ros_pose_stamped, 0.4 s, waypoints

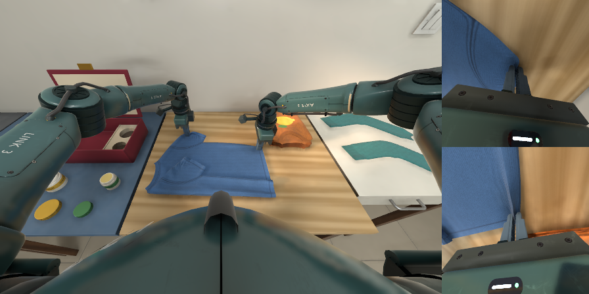R 526 -163 814, 1 -1 -100, 100 -1 1, 5. L 611 158 815, 0 -2 -100, 100 0 0, 5. Base. Head 0 49. Camera 107 0 1288, 66 0 -75, 0 -100 0
right_pose: {position: {x: 0.5260, y: -0.1629, z: 0.8144}, orientation: {x: 0.712, y: 0.702, z: 0.000, w: 0.006}}
right_gripper: {position: 0.0046}
left_pose: {position: {x: 0.6108, y: 0.1576, z: 0.8146}, orientation: {x: 0.707, y: 0.707, z: -0.005, w: 0.006}}
left_gripper: {position: 0.0050}
base: {forward: 0.0000, left: 0.0000, turn_left: 0.000}
head: {pan: 0.001, tilt: 0.851}

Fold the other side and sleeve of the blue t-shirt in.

right_pose: {position: {x: 0.5226, y: -0.1638, z: 0.8114}, orientation: {x: 0.712, y: 0.702, z: -0.003, w: 0.005}}
right_gripper: {position: 0.0000}
left_pose: {position: {x: 0.6087, y: 0.1581, z: 0.8126}, orientation: {x: 0.707, y: 0.707, z: -0.008, w: 0.000}}
left_gripper: {position: 0.0062}
base: {forward: -0.0003, left: 0.0000, turn_left: 0.000}
